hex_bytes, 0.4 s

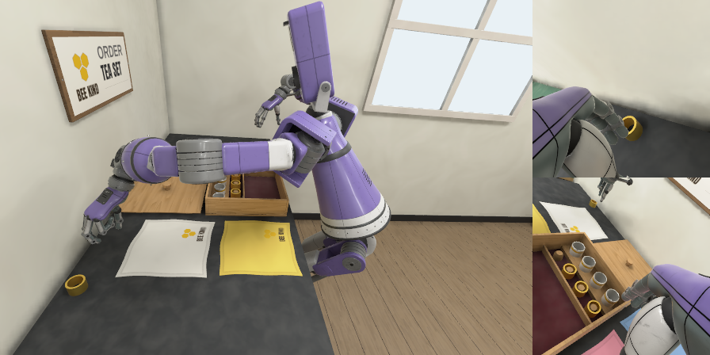R 50 366 1192, 0 100 0, -83 0 -56, 96, tips 15 -12 123, 21 106 124, 4 106 125, -13 107 122. L -410 526 542, 0 100 0, 49 0 87, 50, tips 15 -14 125, 24 -79 125, 6 -79 125, -10 -40 66. Base. Camera 648, 5 49 87, 100 -10 0

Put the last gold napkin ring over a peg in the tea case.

80080080080080080000080080080080080080080080080080080080080080080080080080078180080080080080080080080080080080080073FA74841
